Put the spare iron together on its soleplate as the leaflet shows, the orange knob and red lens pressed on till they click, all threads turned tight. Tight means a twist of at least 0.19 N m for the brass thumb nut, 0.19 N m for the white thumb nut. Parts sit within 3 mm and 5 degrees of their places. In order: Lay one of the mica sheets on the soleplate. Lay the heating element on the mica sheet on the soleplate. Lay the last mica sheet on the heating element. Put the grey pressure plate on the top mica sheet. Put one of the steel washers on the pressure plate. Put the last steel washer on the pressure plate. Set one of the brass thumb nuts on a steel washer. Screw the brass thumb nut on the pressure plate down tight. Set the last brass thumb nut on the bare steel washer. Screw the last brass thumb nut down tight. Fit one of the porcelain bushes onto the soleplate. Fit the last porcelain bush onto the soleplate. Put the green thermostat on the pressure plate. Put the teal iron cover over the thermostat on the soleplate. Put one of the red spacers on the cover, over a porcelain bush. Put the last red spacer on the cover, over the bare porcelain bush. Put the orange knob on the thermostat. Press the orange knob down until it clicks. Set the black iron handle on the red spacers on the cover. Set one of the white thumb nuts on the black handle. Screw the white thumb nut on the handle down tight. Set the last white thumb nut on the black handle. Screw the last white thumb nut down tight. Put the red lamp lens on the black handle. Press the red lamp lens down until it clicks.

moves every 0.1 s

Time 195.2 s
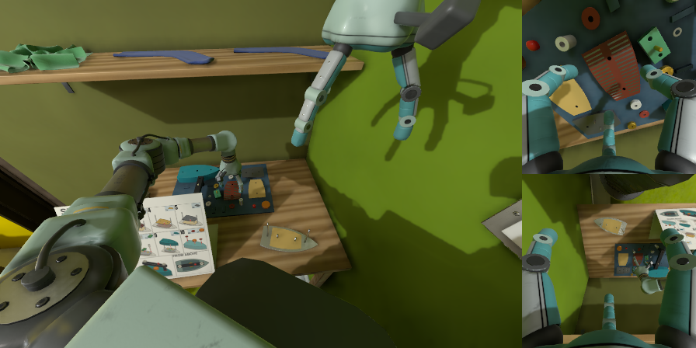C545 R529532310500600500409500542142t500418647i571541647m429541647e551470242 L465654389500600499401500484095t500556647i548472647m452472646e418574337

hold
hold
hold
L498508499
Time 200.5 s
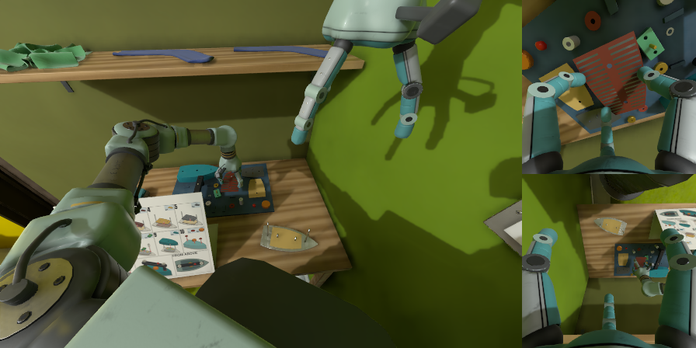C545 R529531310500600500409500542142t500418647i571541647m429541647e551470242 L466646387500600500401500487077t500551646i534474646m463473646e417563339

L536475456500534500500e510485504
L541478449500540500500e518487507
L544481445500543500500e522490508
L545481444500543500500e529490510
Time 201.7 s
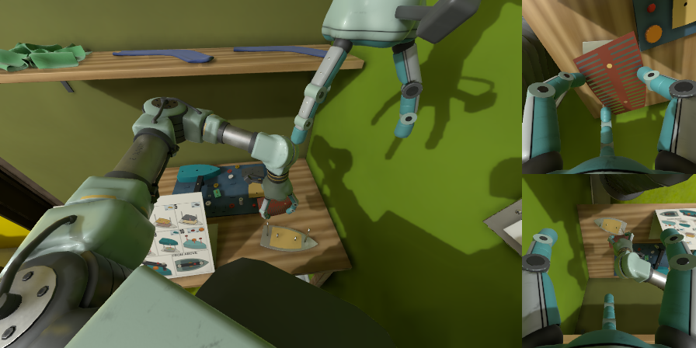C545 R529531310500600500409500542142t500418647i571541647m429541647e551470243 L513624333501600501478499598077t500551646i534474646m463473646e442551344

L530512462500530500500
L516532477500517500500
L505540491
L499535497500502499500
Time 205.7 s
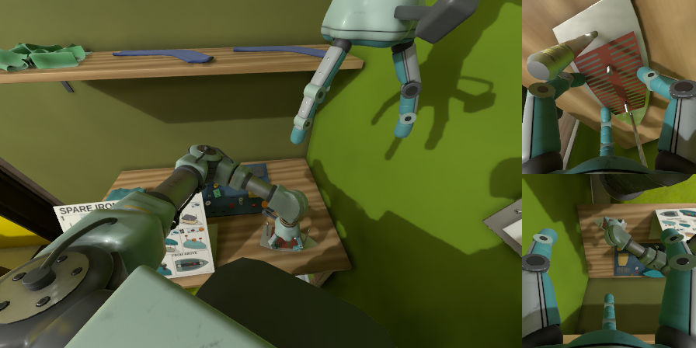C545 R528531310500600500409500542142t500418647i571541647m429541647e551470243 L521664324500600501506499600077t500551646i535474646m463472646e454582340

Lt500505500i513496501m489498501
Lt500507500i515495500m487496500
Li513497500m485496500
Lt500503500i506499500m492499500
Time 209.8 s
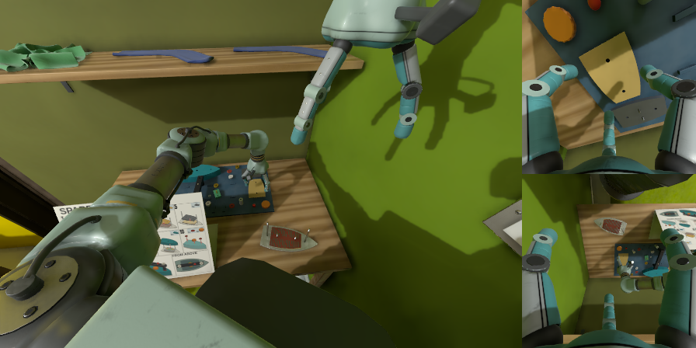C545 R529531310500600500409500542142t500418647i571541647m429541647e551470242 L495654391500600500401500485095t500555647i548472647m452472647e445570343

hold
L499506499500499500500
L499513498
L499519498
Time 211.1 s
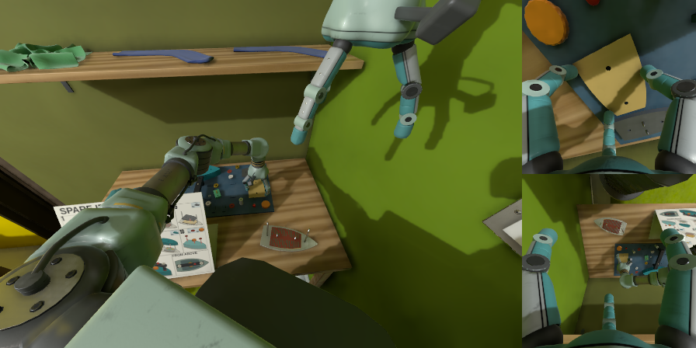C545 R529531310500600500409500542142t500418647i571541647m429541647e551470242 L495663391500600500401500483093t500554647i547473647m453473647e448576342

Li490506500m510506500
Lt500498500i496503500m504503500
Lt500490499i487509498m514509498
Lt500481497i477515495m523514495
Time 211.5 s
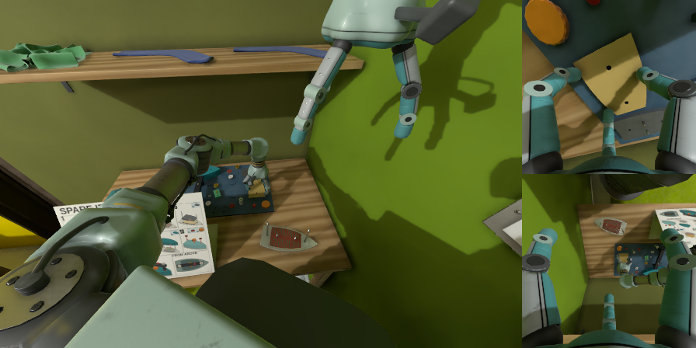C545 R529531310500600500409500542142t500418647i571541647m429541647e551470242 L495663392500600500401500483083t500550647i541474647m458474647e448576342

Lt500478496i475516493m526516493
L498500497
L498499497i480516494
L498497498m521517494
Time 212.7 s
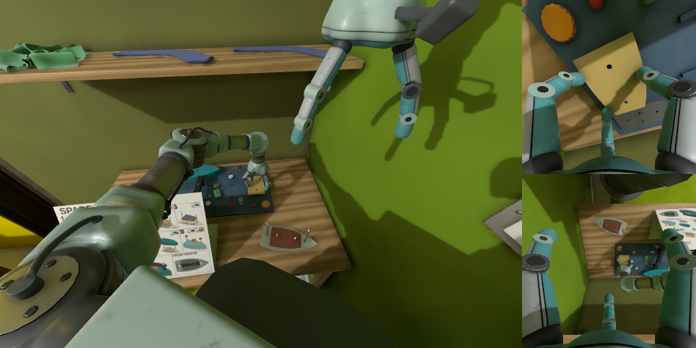C545 R529531310500600500409500542142t500418647i571541647m429541647e551470242 L495655391500600500401500483078t500551647i535474646m462473646e446571343

L498483498
L498490498
hold
hold
hold
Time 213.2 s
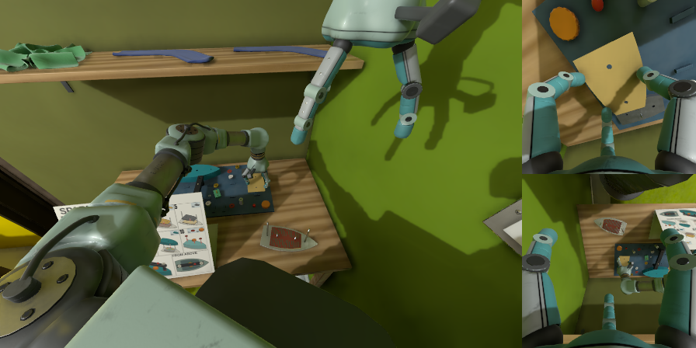C545 R529531310500600500409500542142t500418647i571541647m429541647e551470242 L495652391500600500401500483078t500551647i535474646m462473646e445568343

L501496490500507500500
L505492481500514500500
L511485467500525500500
L515480456500533500500
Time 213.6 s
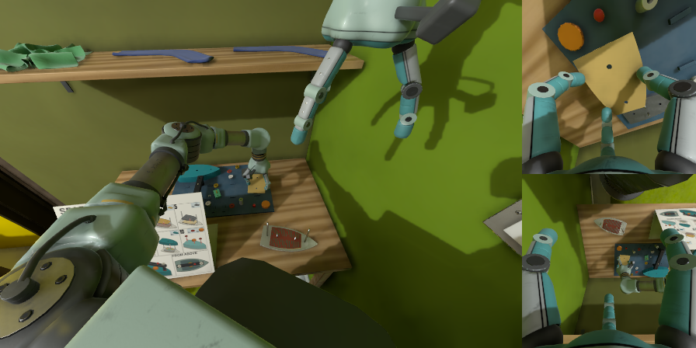C545 R529531310500600500409500542142t500418647i571541647m429541647e551470242 L497649386500600500400500497078t500551647i535474646m462473646e442566343

L519476446501541500500
L520473441501544500500
L521473439500546500500e510485502
L521472439500547500500e514485502
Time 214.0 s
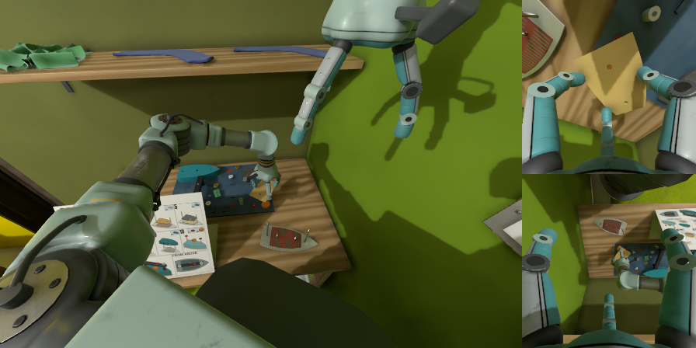C545 R529531310500600500409500542142t500418647i571541647m429541647e551470242 L505640367500600501411500546078t500551647i535474646m462473646e438560344

L521473438499547500500e521484503
L521472438500547500500e524486502
L520474438500547501500
L521472439500547501500
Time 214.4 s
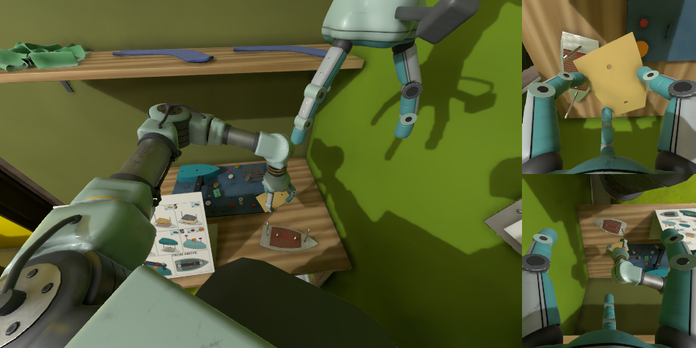C545 R529531310500600500409500542142t500418647i571541647m429541647e551470242 L512630346500600501451499587078t500551647i535474646m462473646e441554344

L521476440500546501500
L520484442499544500500
L514506457499532500500
L508528474499519500500
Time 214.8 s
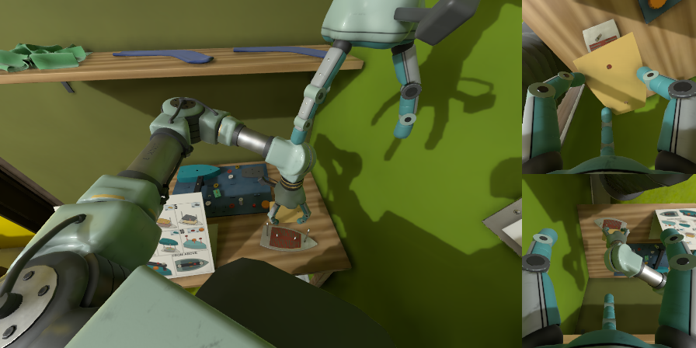C545 R529531310500600500409500542142t500418647i571541647m429541647e551470243 L520624327500600501501499600078t500551647i535474646m462473646e450552345

L501539489500508500500
L499535496
L498521499
hold
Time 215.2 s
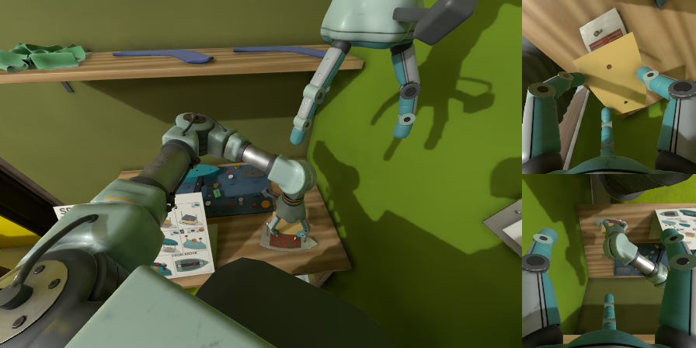C545 R528531310500600500409500542142t500418647i571541647m429541647e551470243 L521636324500600501508499600078t500551647i535474646m462473646e453561344

hold
hold
hold
L498509500
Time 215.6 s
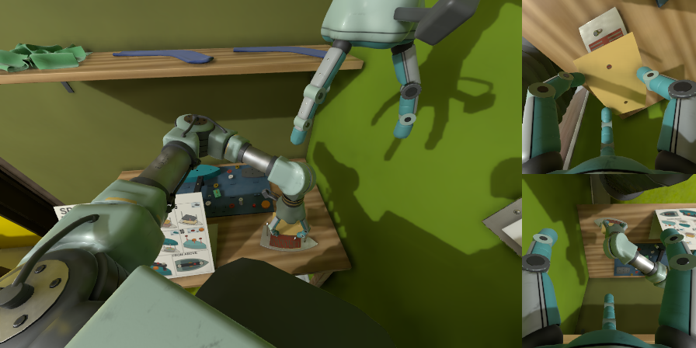C545 R528531310500600500409500542142t500418647i571541647m429541647e551470243 L521636324500600501508499600078t500551647i535474646m462473646e453562344

L498517500
L498527499
L498532499
L498536499
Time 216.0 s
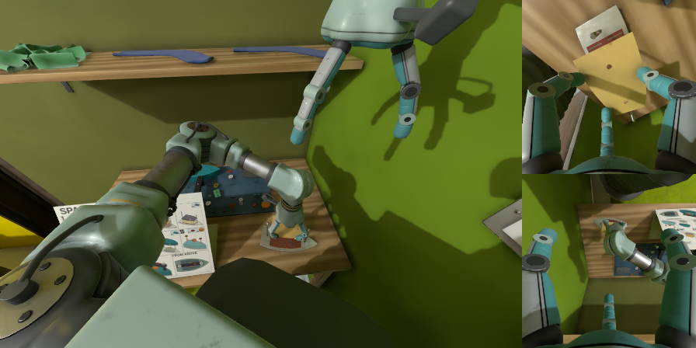C545 R528531310500600500409500542142t500418647i571541647m429541647e551470243 L521644324500600501508499600078t500551647i535474646m462473646e453567344

L498536499
L498530499
L498523499
L499513500
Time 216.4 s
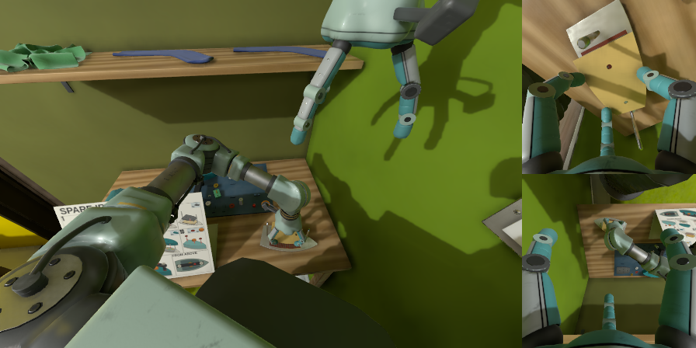C545 R528531310500600500409500542142t500418647i571541647m429541647e551470243 L520654324500600501508499600078t500551647i535474646m462473646e453575342

hold
L499502499501500500500
hold
hold
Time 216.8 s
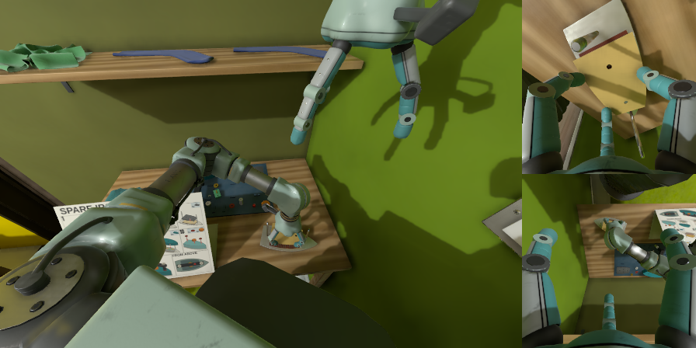C545 R528531310500600500409500542142t500418647i571541647m429541647e551470243 L521656324500600501508499600078t500551647i535474646m462473646e454576342

L498503499499500500500
L498505499
L498507499
L498507499
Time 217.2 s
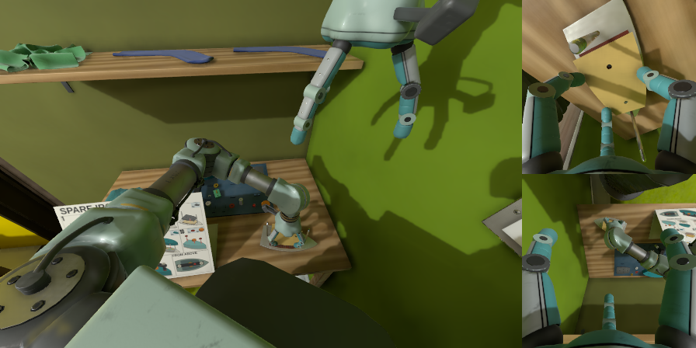C545 R528531310500600500409500542142t500418647i571541647m429541647e551470243 L521657324500600500508500600078t500551647i535474646m462473646e453577342

hold
hold
hold
L499507499
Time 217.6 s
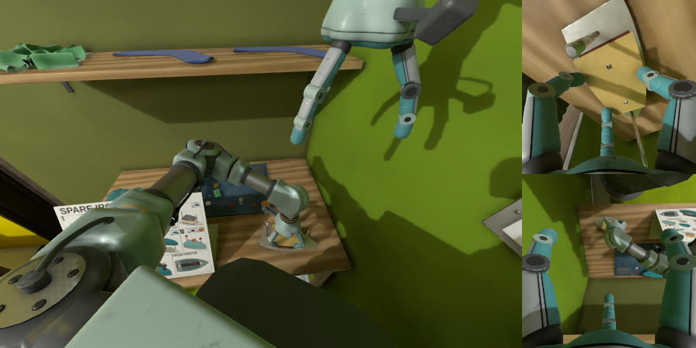C545 R528531310500600500409500542142t500418647i571541647m429541647e551470243 L520658324500600500508500600078t500551647i535474646m462473646e453578341

L499513499
L498516499
L498513499
L498508499
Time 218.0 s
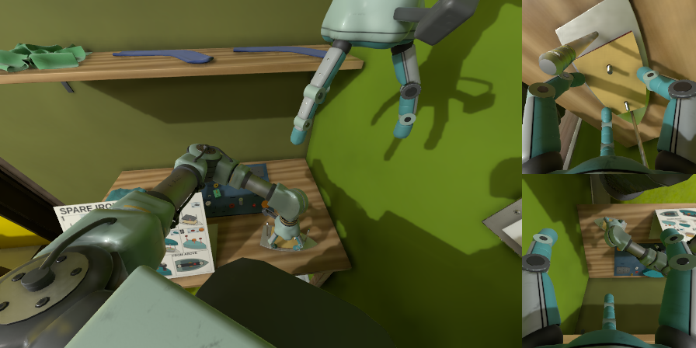C545 R528531310500600500409500542142t500418647i571541647m429541647e551470243 L520663324500600500508500600078t500551647i535474646m462473646e454581341

hold
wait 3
Lt500478496i483514495m521516495
Lt500484497i490510497m514512497
Lt500497499i503502500m500504500
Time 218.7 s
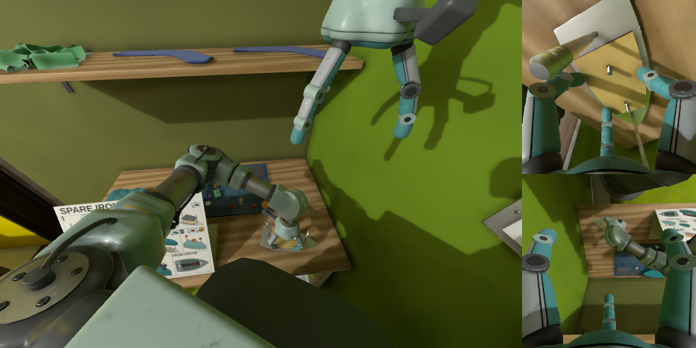C545 R528531310500600500409500542142t500418647i571541647m429541647e551470243 L521663324500600500508500600078t500551647i535474646m462473646e454582340

Lt500505500i513496500m490498500
Lt500507500i515495500m488497500
Lt500507500i515496500m487497500
Lt500503500i506499500m494499500
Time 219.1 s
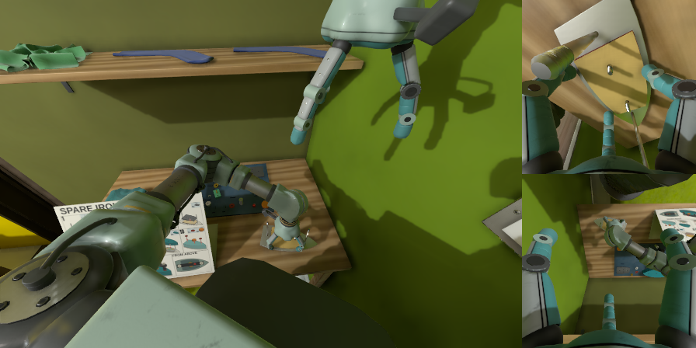C545 R528531310500600500409500542142t500418647i571541647m429541647e551470243 L520663324500600500508500600100t500558646i550470646m450471647e454582340

Lm499500500
L498500500i499501500
L498493500
L498484500
L499470499
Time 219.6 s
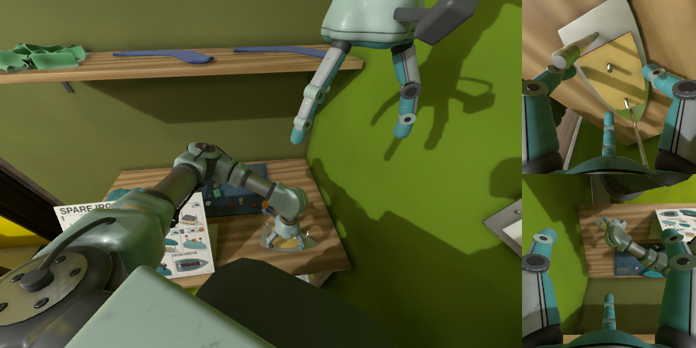C545 R528531310500600500409500542142t500418647i571541647m429541647e551470243 L520660324500600500508500600100t500558647i550471646m450471647e453580341

L499459499
L499452499
L498451499
L498459499
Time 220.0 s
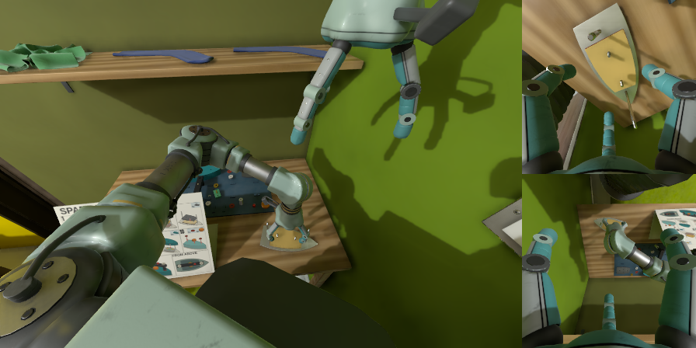C545 R528531310500600500409500542142t500418647i571541647m429541647e551470243 L521644324500600501508499600100t500558647i550471646m450471647e453569344

L498470499
L498484499
hold
hold
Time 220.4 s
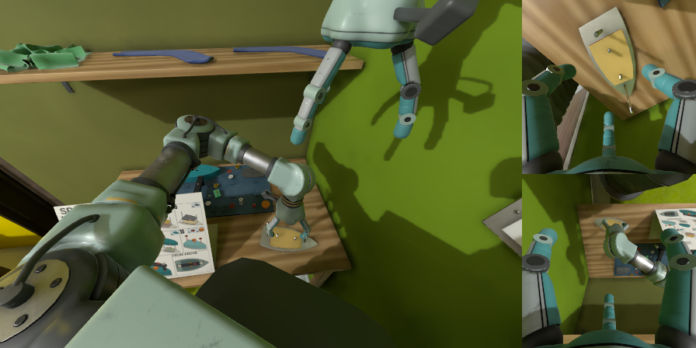C545 R528531310500600500409500542142t500418647i571541647m429541647e551470243 L520638324500600500508500600100t500558647i550471646m450471647e453562344

hold
Lt500496500i497502500m503502500
hold
hold
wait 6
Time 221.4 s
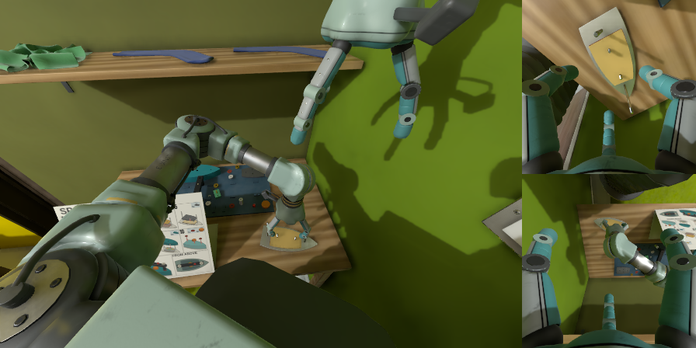C545 R528531310500600500409500542142t500418647i571541647m429541647e551470243 L520638324500600500508500600093t500554647i547473646m453473647e453562344

L495496505500495500500
L490491512500488500500
L481491525500475500500
L473495536500464500500
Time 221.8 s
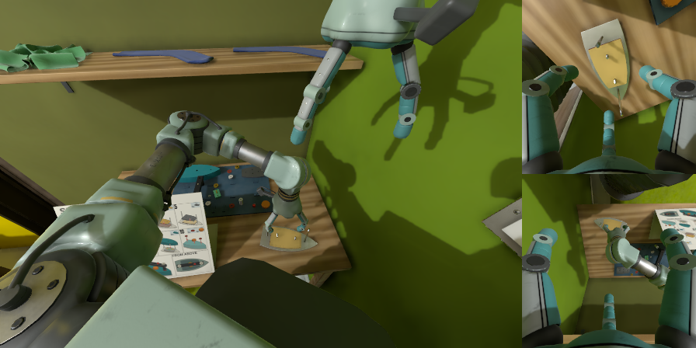C545 R528531310500600500409500542142t500418647i571541647m429541647e550470243 L517635329500600500490500599093t500554647i547473646m453473647e449559345

L467499544500456500500
L464500548500453500500
L463500548500452500500
L463499547501452500500
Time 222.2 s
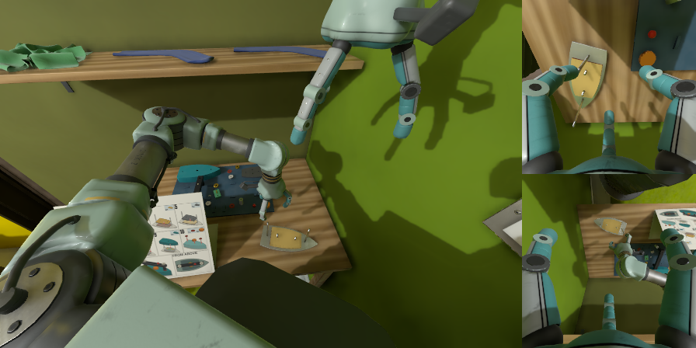C545 R529531310500600500409500542142t500418647i571541647m429541647e551470243 L505635346500600500438500578093t500554647i547473646m453473647e436557344

L460499545501452500500
L457500542501452500500
L452500540500452500500
L448500537500452500500
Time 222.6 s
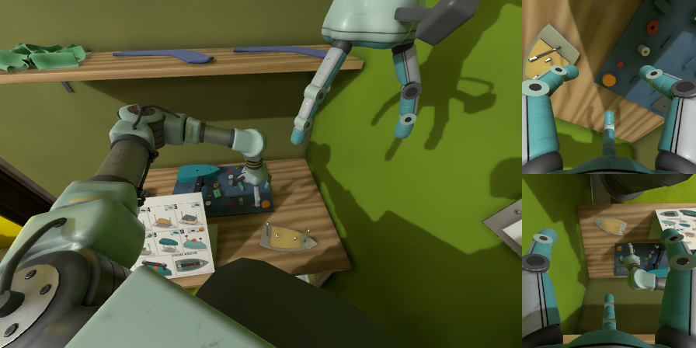C545 R529531310500600500409500542142t500418647i571541647m429541647e551470243 L491634361500600500405500531093t500554647i547473646m453473647e424554341

L443500535500452500500
L441499533501452500500
L440499532501452500500
L440499532500452500500
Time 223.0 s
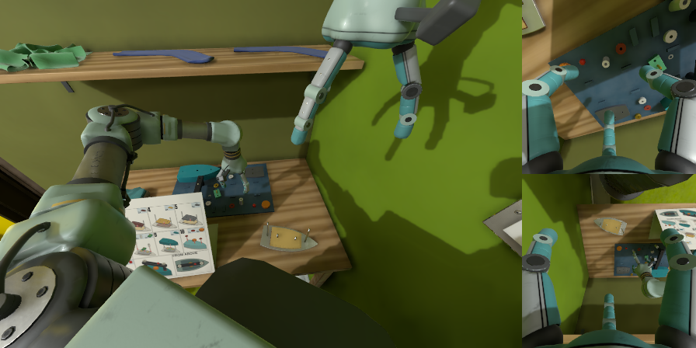C545 R529531310500600500409500542142t500418647i571541647m429541647e551470242 L471634373500600500404500474093t500554647i547473646m453473647e412553337

L440500532500452500500
L439500531500452500500
L438500529501452500500
L436500526501452500500
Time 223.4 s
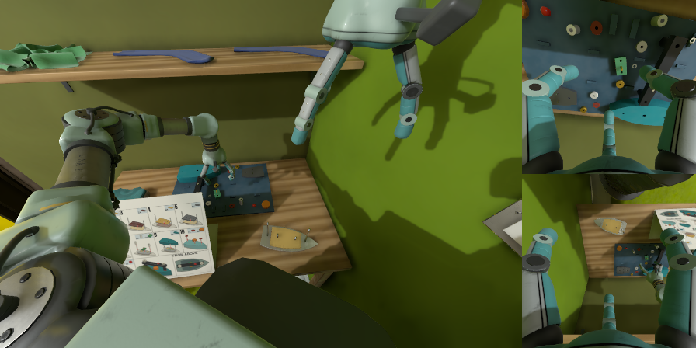C545 R529531310500600500409500542142t500418647i571541647m429541647e551470242 L450633384500600500434500425093t500554647i547473646m453473647e403553333

L433500521500452500500
L431500516500452500500
L427500511500452500500
L425500507500452500500
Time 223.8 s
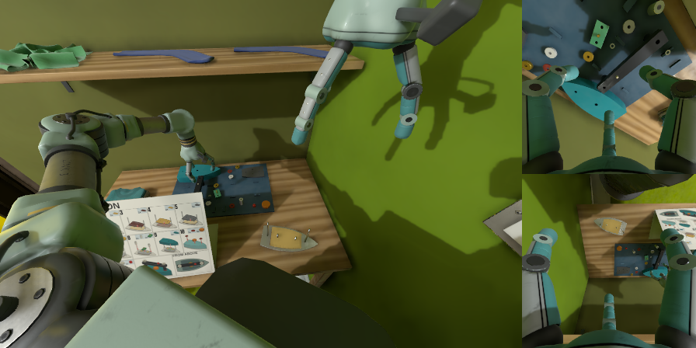C545 R529531310500600500409500542142t500418647i571541647m429541647e551470242 L426633390500600500487500401093t500554647i547473646m453473647e396553328

L423500504500452500500
L424500503500453500500e495500495
L429501503500456501500e500501499
L437500503500461501500e504501503
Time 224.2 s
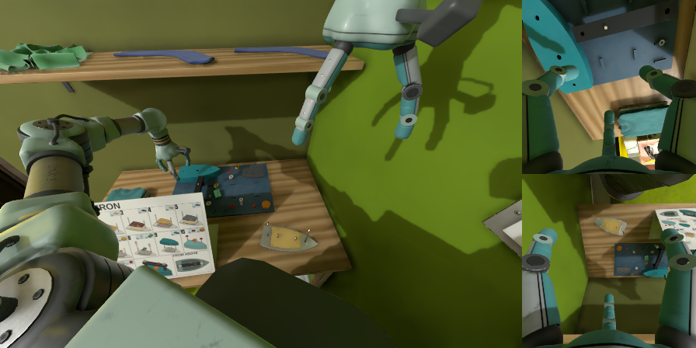C545 R529531310500600500409500542142t500418647i571541647m429541647e552470243 L401633391500600500541500409093t500554647i547473646m453473647e390554323

L451501502500469501500e507503506
L464500501500478500500e509502507
L480501500501488500500
hold
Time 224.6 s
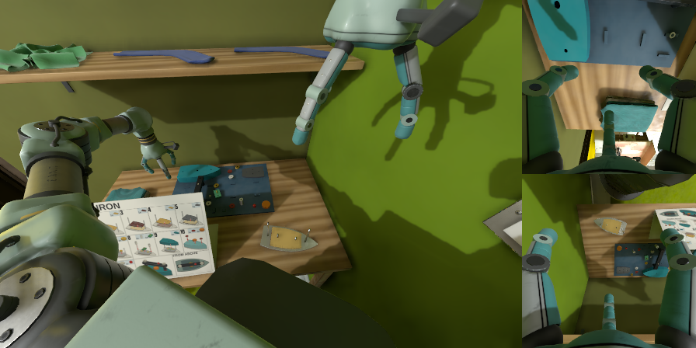C545 R529531310500600500409500542142t500418647i571541647m429541647e552470243 L390633392500600500563500423093t500554647i547473646m453473647e389555322

hold
L499501499500500500500
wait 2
B500500499
B500500492
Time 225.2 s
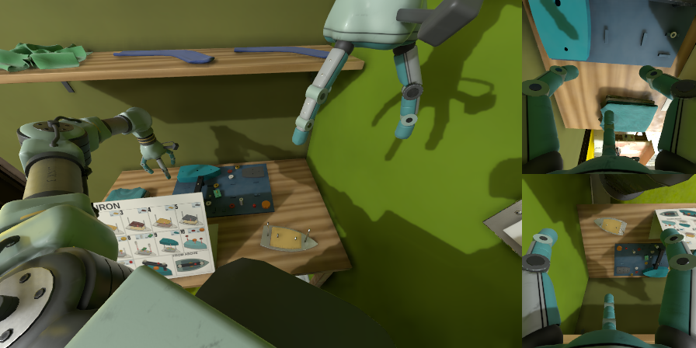C545 R529531310500600500409500542142t500418647i571541647m429541647e552470243 L389633392500600500564500423093t500554647i547473646m453473647e389555322

B501501479
B501502463
B502502449
B502502438
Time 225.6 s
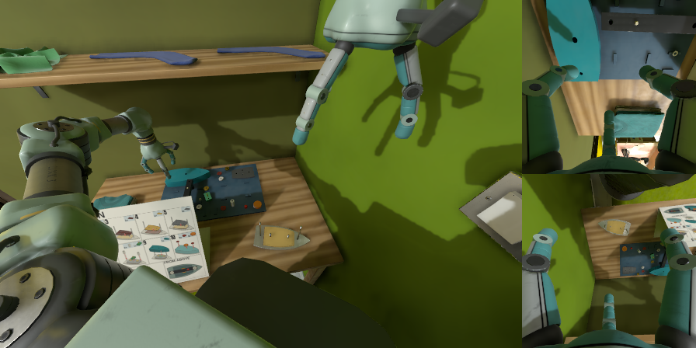C545 R529531310500600500409500542142t500418647i571541647m429541647e552470243 L390633392500600500563500423093t500554647i547473646m453473647e389555322

B503503430
B502503424
B503503423
B503503425
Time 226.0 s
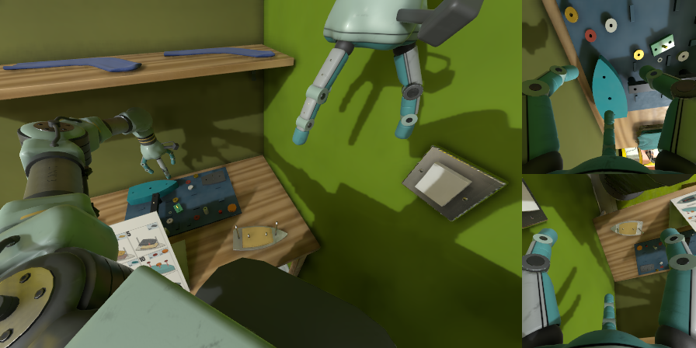C545 R529531310500600500409500542142t500418647i571541647m429541647e552470243 L390633392500600500563500423093t500554647i547473646m453473647e389555322

B502503430
B502502439
B502502451
B501502465
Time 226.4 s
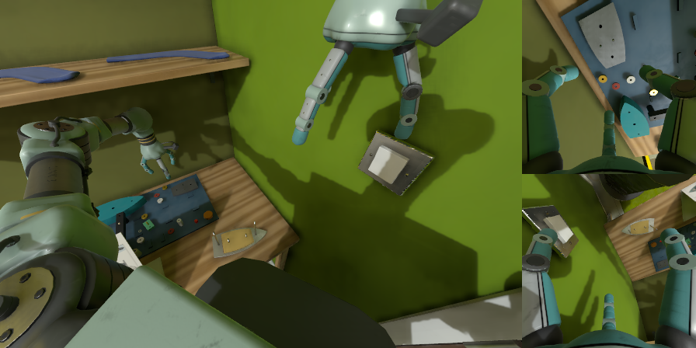C545 R529531310500600500409500542142t500418647i571541647m429541647e552470243 L389633392500600500563500423093t500554647i547473646m453473647e389555322

B500501480
hold
hold
hold
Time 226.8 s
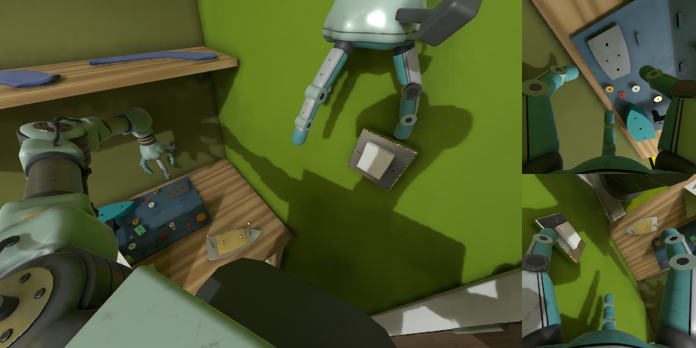C545 R529531310500600500409500542142t500418647i571541647m429541647e552470243 L389633392500600500564500423093t500554647i547473646m453473647e389555322

L500501500
hold
hold
hold
